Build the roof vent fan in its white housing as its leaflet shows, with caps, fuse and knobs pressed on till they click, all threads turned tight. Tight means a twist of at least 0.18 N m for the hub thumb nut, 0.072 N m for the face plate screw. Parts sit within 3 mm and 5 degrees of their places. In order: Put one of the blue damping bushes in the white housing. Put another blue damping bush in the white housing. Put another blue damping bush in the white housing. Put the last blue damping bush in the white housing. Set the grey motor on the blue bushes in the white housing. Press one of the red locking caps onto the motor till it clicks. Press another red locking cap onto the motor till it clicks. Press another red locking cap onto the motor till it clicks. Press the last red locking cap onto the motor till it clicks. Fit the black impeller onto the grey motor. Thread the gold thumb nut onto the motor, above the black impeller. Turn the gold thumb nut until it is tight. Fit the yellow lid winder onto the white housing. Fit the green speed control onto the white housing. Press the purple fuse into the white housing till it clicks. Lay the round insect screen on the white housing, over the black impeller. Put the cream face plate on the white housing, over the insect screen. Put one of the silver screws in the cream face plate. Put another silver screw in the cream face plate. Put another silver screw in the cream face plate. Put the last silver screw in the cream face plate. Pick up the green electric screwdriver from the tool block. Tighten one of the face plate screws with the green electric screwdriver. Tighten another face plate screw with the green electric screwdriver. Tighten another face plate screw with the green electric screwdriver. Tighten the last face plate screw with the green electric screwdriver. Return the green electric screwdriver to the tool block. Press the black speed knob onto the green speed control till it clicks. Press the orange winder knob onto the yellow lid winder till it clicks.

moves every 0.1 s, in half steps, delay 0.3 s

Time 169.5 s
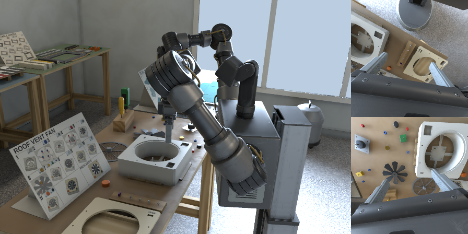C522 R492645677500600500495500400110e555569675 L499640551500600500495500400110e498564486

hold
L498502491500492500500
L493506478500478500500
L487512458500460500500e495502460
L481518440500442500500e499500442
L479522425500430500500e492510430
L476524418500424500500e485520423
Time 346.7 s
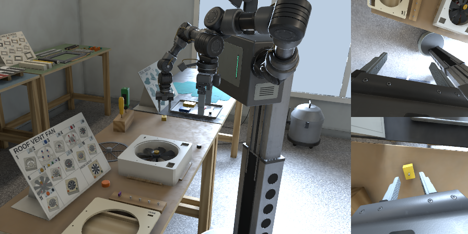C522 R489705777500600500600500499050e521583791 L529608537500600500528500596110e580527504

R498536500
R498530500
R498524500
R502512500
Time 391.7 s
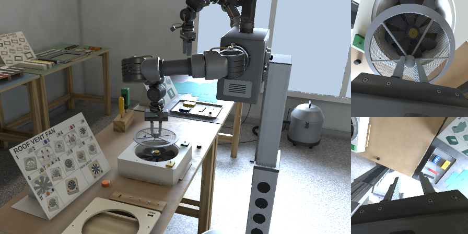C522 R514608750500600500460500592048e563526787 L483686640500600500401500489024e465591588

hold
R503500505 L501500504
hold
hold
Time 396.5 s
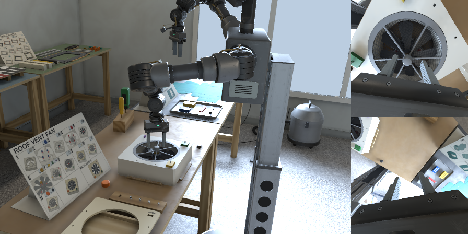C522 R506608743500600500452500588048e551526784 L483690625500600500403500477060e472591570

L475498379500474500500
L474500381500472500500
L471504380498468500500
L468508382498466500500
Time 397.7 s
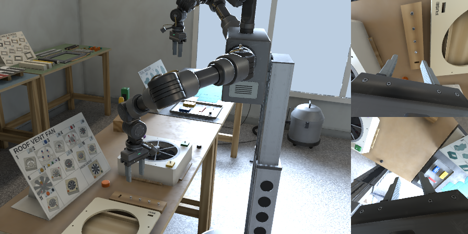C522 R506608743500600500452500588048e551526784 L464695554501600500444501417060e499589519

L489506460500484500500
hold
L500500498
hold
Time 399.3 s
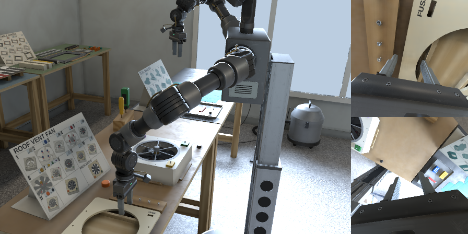C522 R506608743500600500452500588048e551526784 L459714537500600500468500405060e499600521

L500500500500500500460
L500500500500500500460
L500500500500500500490
L500500500500500500490
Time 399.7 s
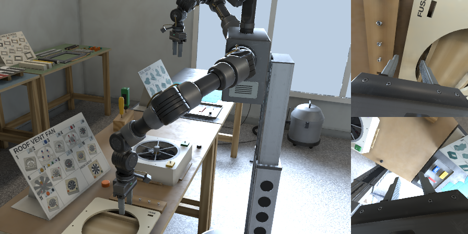C522 R506608743500600500452500588048e551526784 L459714537500600500468500405041e499600520

L500500500500500500490
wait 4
L505480505500506500500e501480494
L510458511500514500500
L516448518500528500500
L524446528500540500500
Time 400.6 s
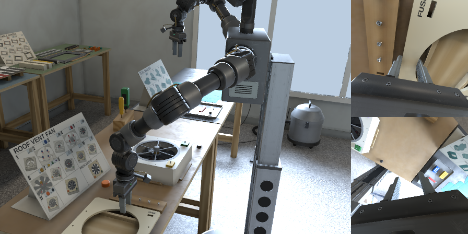C522 R506608743500600500452500588048e551526784 L459714537500600500468500405038e499599520

L529450535498548500500
L529456535498550500500
L529462535500552500500
L527464535500552500500e501476496
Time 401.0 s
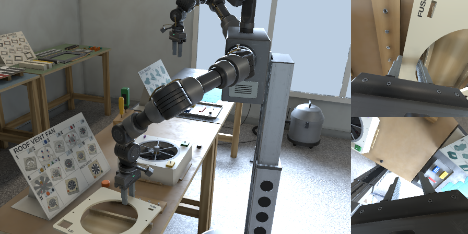C522 R506608743500600500452500588048e551526784 L463703542500600501447500415038e502592516

L525466535500550500500e496474501
L525466535500550500500e500484498
L523468534500550502500e502496499
L521470534500550502500e500494500
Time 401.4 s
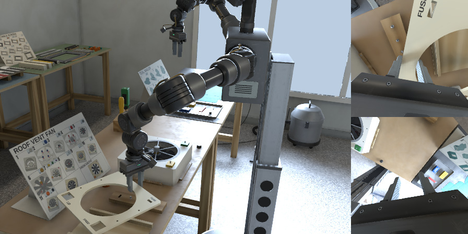C522 R506608743500600500452500588048e551526784 L469696549500600501419500441038e502587515

L519474533500550500500e495490503
L517474533498550500500
L515476532500548502500
L515478532500548502500
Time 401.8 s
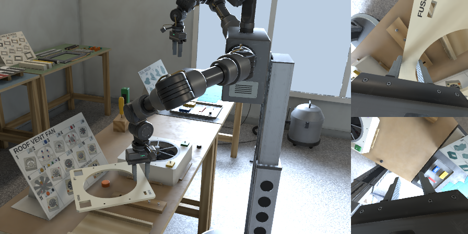C522 R506608743500600500452500588048e551527784 L473690556500600501403500474038e502585515

L515478532500550500500
L511480531500550500500
L509482531500550502500
L508484529500550502500
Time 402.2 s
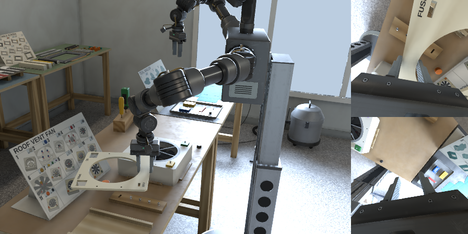C522 R506608743500600500452500588048e551527784 L477685563500600500401500510038e500583517

L505486530501550502500e481484518
L503488530501548502500e481486518
L502488527501548502500
L502490527500550500500
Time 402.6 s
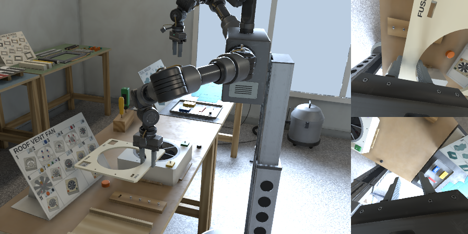C522 R506608743500600500452500588048e551526784 L479682569500600500411500546038e496581521

L498492528500550500500
L495494530501550502500
L495496530501548502500
L495496530502550500500
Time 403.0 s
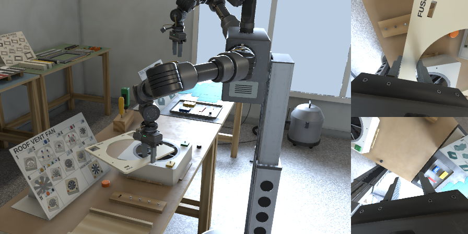C522 R506608743500600500452500588048e551526784 L479680575501600500434501575038e492579525

L493496529502550500500
L491498529502550500500e481494528
L491500531501550502500e478490534
L489500530501550502500e480494534
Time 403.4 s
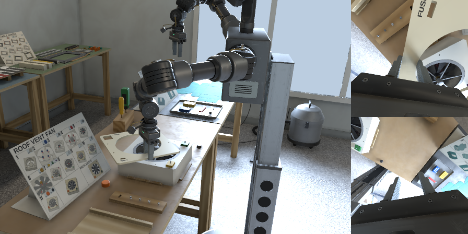C522 R506608743500600500452500588048e551526784 L478679581500600500465500594038e488579530

L488500532502550500500e483502531
L488502532502550500500e482500533
L486500534502550500500e482498533
L488502534502548500500
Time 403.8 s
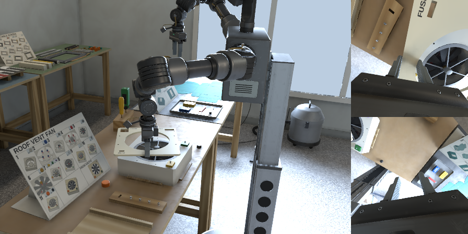C522 R506608743500600500452500588048e551527784 L476679587500600500501500600038e484578537

L489504537502550500500
L487502540502550500500
L487502540502550499500
L486502542502550499500
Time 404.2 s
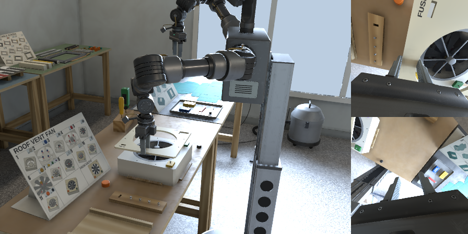C522 R506608743500600500452500588048e551526784 L473680594500600500537500593038e480578544

L488502544502550500500
L487502546502548500500
L489500549502550500500
L489500549502550499500e483492556
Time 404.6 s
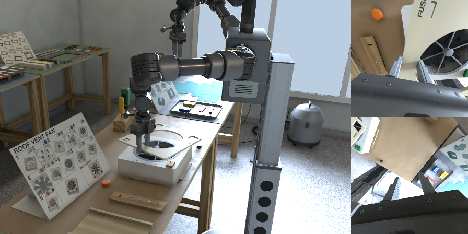C522 R506608743500600500452500588048e551526784 L470681602500600500569500573038e476578553

Re500500500 L490500551500550498500e484490560
L490502553500550500500
L492504553502550500500
L489496557502550500500
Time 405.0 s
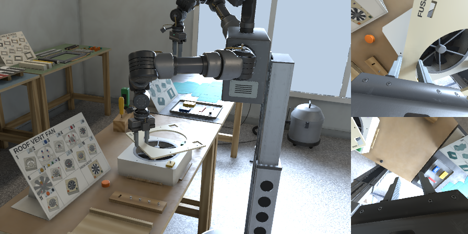C522 R506607743500600500452500588048e550525784 L467681612500600500590500543038e473576564

L491502557500550498500
L491504557500548498500
L492504552500542498500
L493506548500538500500
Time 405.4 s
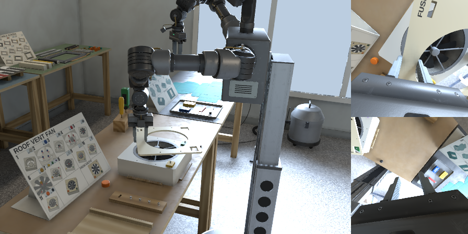C522 R506608743500600500452500588048e551526784 L465682624500600500600500507038e471577576

L497518532500526500500
L499528520500516498500
L501522506500506498500
hold
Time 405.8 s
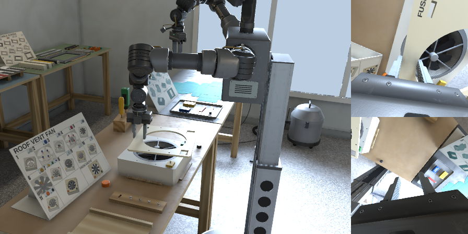C522 R506608743500600500452500588048e551526784 L463684634500600500597500477038e470578586

hold
hold
hold
hold
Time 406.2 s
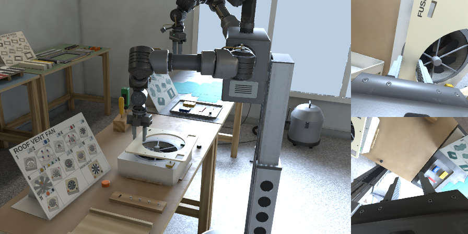C522 R506608743500600500452500588048e551526784 L463687636500600500596500473038e470580587

L491504504499504498500
L481512510
L472518516499504498500
L469522519
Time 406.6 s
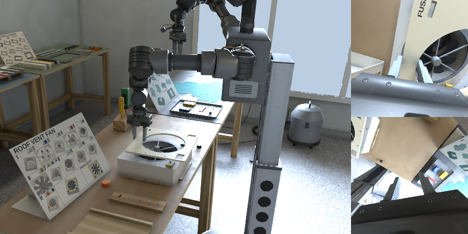C522 R506608743500600500452500588048e551526784 L463688636500600500596500472038e470580588

L474520516500504500500
L481518510498508500500
L491510502
hold
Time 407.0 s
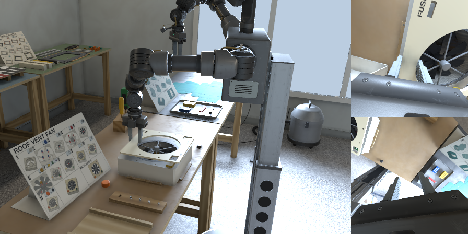C522 R506608743500600500452500588048e551526784 L457692639501600500595499470038e471584593

hold
hold
hold
L501500502
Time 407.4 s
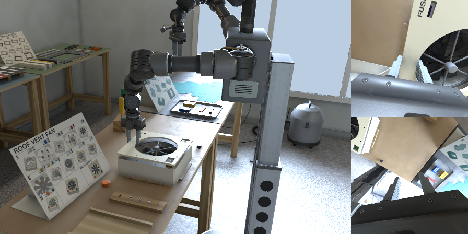C522 R506608743500600500452500588048e551526784 L456693640500600499594499467038e471585595

L501504502
L501506502
L502508500
L502508499
L500510498
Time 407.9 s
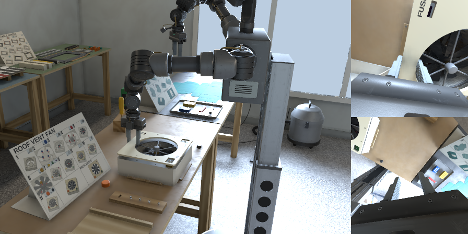C522 R506608743500600500452500588048e551526784 L456694640500600499594499467038e471586596

L500498500500500500500
hold
hold
hold
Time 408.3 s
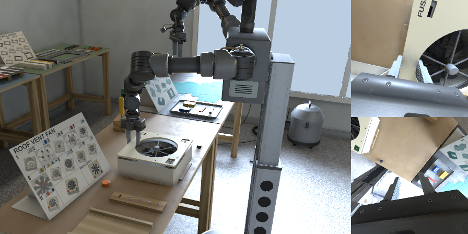C522 R506608743500600500452500588048e551526784 L456695640501600500594499467038e471587595

hold
hold
L500484498500500500500
L503470497
L517464490
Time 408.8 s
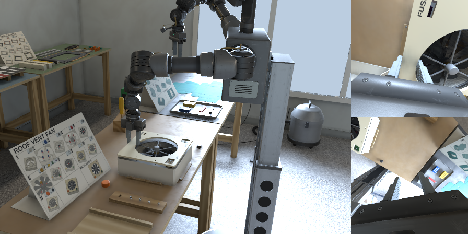C522 R506608743500600500452500588048e551526784 L456695640501600499594499467038e471586595

L535472482499498498500
L540480477499494498500
L536484478499492498500
L524490487
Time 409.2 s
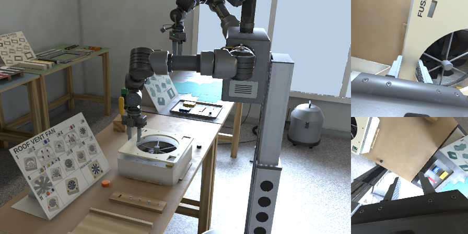C522 R506608743500600500452500588048e551526784 L459689639500600500595500468038e471582592

hold
hold
hold
L491506504
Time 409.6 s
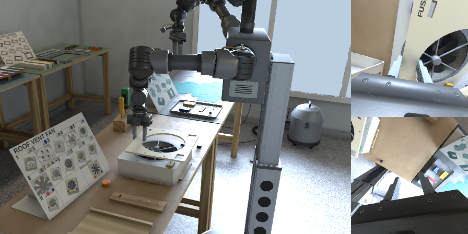C522 R506608742500600500452500588048e551526784 L464687636500600499596500471038e470580588

L482512508
L472520514
L467522517
L470522515498502500500
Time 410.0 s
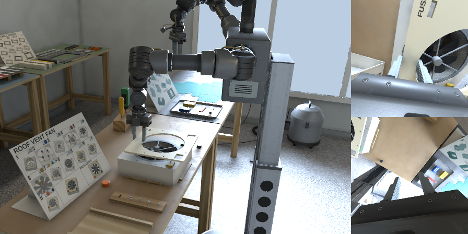C522 R506608743500600500452500588048e551526784 L462688637500600499596499471038e470581589

L479518511498506501500
L493510504
L498502500500502500500
L500498498
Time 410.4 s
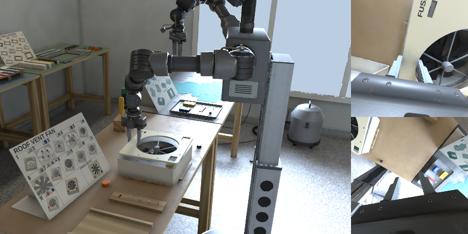C522 R506608743500600500452500588048e551526784 L456693640500600498595499469038e471585595

hold
hold
L500500500
L500506498
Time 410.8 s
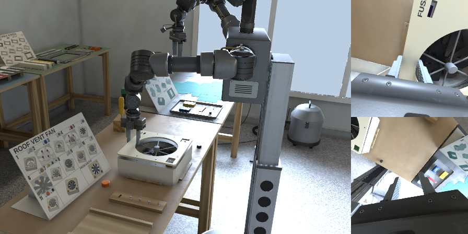C522 R506608743500600500452500588048e551526784 L456694640500600498595500468038e471586595

L502510499
L502510499
L500510498
L502512500
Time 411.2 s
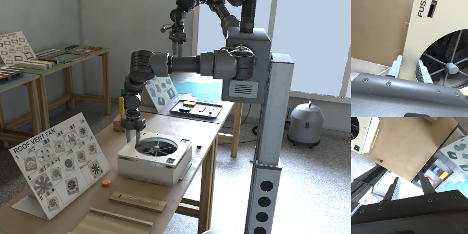C522 R506608743500600500452500588048e551526784 L455695640500600498595500468038e471587595

L502508500
hold
hold
hold
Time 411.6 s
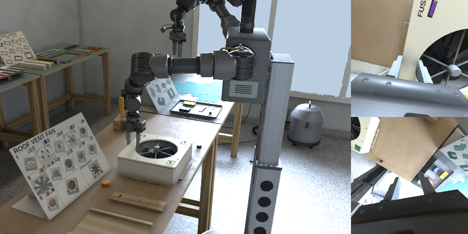C522 R506608743500600500452500588048e551526784 L456697640500600498595500468038e471588596

L500500500500500500515
hold
hold
hold
L502498499
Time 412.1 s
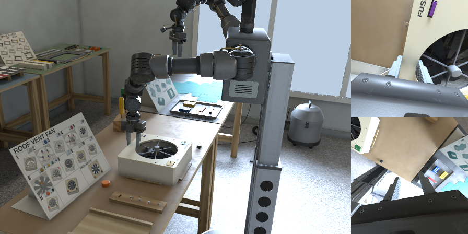C522 R506608743500600500452500588048e551526784 L456697640500600498595500468044e471588596

L504484493
L506470483500498500470
L513466462500496500500
L522472440500494500500
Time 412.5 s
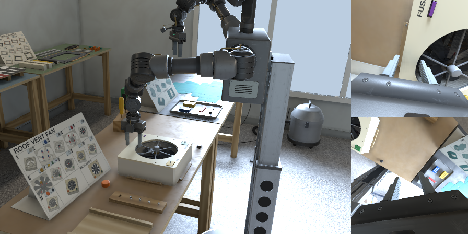C522 R506608743500600500452500588048e551526784 L456696639500600498595500468053e471588595

L530480415500492500500e499488409
L539486396500488500500e506500388
L541492384500486498500
L542496381500486498500
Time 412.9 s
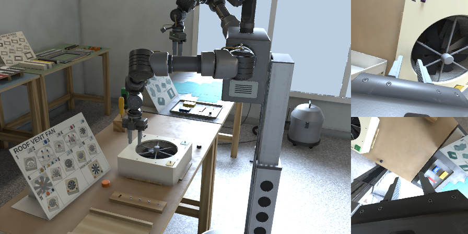C522 R506608743500600500452500588048e551526784 L460690628499600498596500472022e471583582

L542500382500484500500
L542506382500482500500e543518377
L542512382500478498500
L540518380500474498500
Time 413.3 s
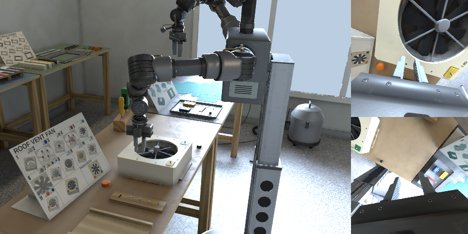C522 R506608742500600500452500588048e551526784 L468689604500600499598500482023e475582557

L542526382500470500500
L543532387500468500500e578532393
L542536389500466500500
L545534387500464500500
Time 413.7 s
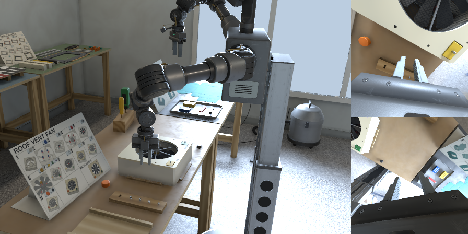C522 R506608743500600500452500588048e551526784 L477693580500600499600500500023e487586533

L545532394502466500500
L541528403500470500500
L532520423500476500500
L522512450500484500500
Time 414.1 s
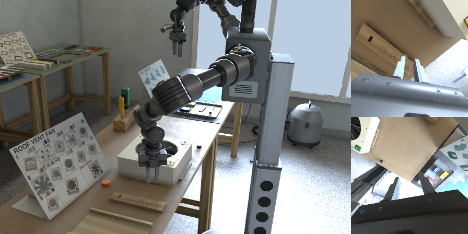C522 R506608743500600500452500588048e551526784 L486700557500600500597500525023e505591514

L512506476
hold
L500500500
hold
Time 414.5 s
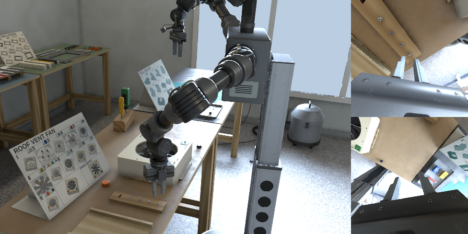C522 R506608742500600500452500588048e551526784 L491703545500600500593500536023e514592506

hold
L500516500
L500532500500500502500
L500542500e497526505
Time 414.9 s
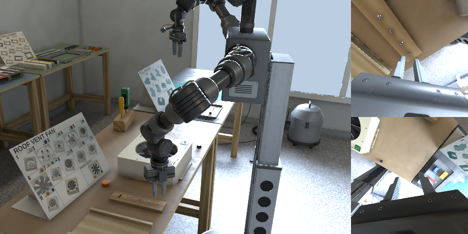C522 R506608743500600500452500588048e551526784 L491703545501600500593500536023e514592506

L500540502e496528507
L500534500
L500526500
L502514500
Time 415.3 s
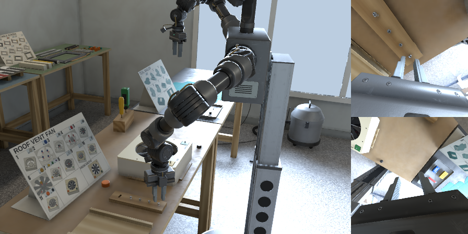C522 R506608743500600500452500588048e551526784 L491711545500600500593500536023e513596508

hold
L500500500
L500500500500500500478
hold
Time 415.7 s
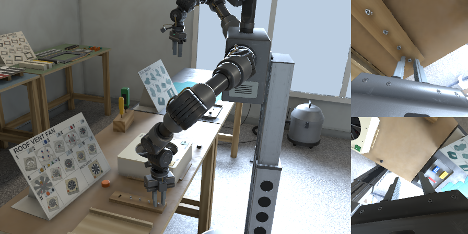C522 R506608743500600500452500588048e551526784 L491714545500600500593500536023e512599509

hold
hold
hold
hold
L501478506
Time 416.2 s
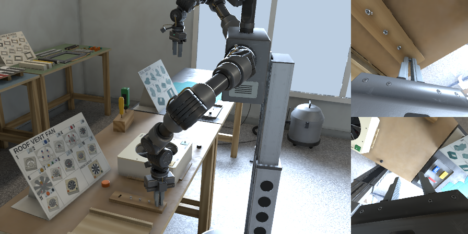C522 R506608743500600500452500588048e551526784 L491714545500600500593500536008e512599509

L501456515
L501442541
L502438568
L502434595
L501434611500502498500e428482555
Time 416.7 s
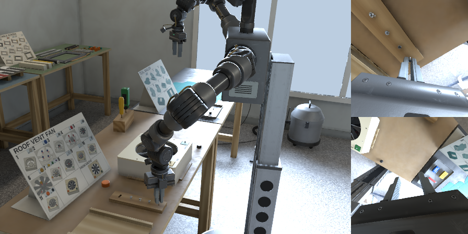C522 R506608743500600500452500588048e551526784 L491708547499600500593501536008e513595508

L500436621
L500440623
L497454627500502500500
L492466630
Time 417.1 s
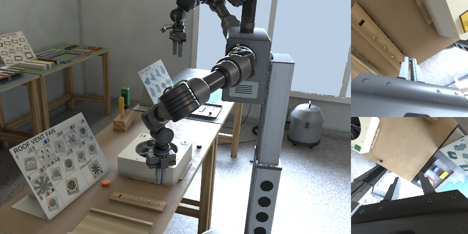C522 R506608743500600500452500588048e551526784 L491695567499600500593500536008e499592518

L489480633e417494635
L487490635500498498500e430496640
L487494637e444498643
L487494635500498500500
